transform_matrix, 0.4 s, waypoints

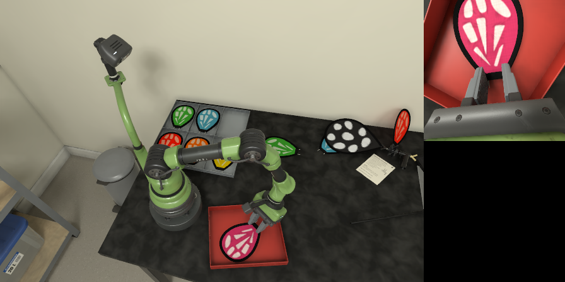R 197 -206 23, -52 -8 -85, -15 99 0, 26. Camera -48 -457 868, 27 58 -77, 87 -50 -7
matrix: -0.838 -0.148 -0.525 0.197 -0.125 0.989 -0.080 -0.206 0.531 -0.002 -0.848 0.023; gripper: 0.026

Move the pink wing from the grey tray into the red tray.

matrix: -0.840 -0.148 -0.523 0.197 -0.125 0.989 -0.079 -0.205 0.529 -0.001 -0.849 0.023; gripper: 0.042
